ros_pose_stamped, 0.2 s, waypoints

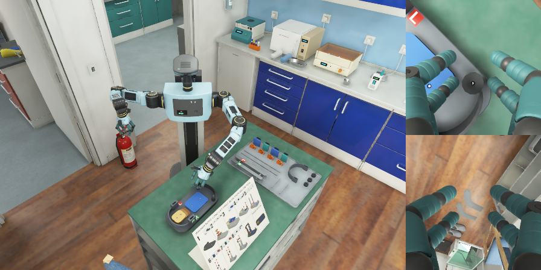R 252 -401 174, 0 0 -100, 26 97 0, 37, tips 19 -26 131, 19 27 131, -19 27 131, -19 -27 131. L 604 51 88, 2 -50 -87, -100 -4 0, 38, tips 18 27 131, 19 -27 131, -19 -26 131, -19 26 131. Base. Camera 1554 98 1314, -74 0 -67, 0 100 -1
right_pose: {position: {x: 0.2519, y: -0.4009, z: 0.1742}, orientation: {x: -0.131, y: -0.991, z: 0.000, w: 0.001}}
right_gripper: {position: 0.0370}
right_thumb: {thumb_x: 0.0186, thumb_y: -0.0265, thumb_z: 0.1307}
right_index: {index_x: 0.0186, index_y: 0.0267, index_z: 0.1314}
right_middle: {middle_x: -0.0186, middle_y: 0.0267, middle_z: 0.1314}
right_ring: {ring_x: -0.0186, ring_y: -0.0268, ring_z: 0.1314}
left_pose: {position: {x: 0.6040, y: 0.0513, z: 0.0882}, orientation: {x: 0.696, y: -0.670, z: 0.187, w: 0.178}}
left_gripper: {position: 0.0377}
left_thumb: {thumb_x: 0.0184, thumb_y: 0.0268, thumb_z: 0.1312}
left_index: {index_x: 0.0186, index_y: -0.0272, index_z: 0.1309}
left_middle: {middle_x: -0.0186, middle_y: -0.0262, middle_z: 0.1309}
left_ring: {ring_x: -0.0186, ring_y: 0.0264, ring_z: 0.1307}
base: {forward: 0.0000, left: 0.0000, turn_left: 0.000}

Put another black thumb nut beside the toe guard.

right_pose: {position: {x: 0.2520, y: -0.4009, z: 0.1742}, orientation: {x: -0.131, y: -0.991, z: 0.000, w: 0.001}}
right_gripper: {position: 0.0374}
right_thumb: {thumb_x: 0.0186, thumb_y: -0.0274, thumb_z: 0.1312}
right_ring: {ring_x: -0.0186, ring_y: -0.0267, ring_z: 0.1314}
left_pose: {position: {x: 0.6043, y: 0.0513, z: 0.1037}, orientation: {x: 0.696, y: -0.670, z: 0.187, w: 0.178}}
left_gripper: {position: 0.0379}
left_thumb: {thumb_x: 0.0184, thumb_y: 0.0267, thumb_z: 0.1311}
left_index: {index_x: 0.0186, index_y: -0.0273, index_z: 0.1309}
left_middle: {middle_x: -0.0186, middle_y: -0.0266, middle_z: 0.1313}
left_ring: {ring_x: -0.0186, ring_y: 0.0266, ring_z: 0.1306}
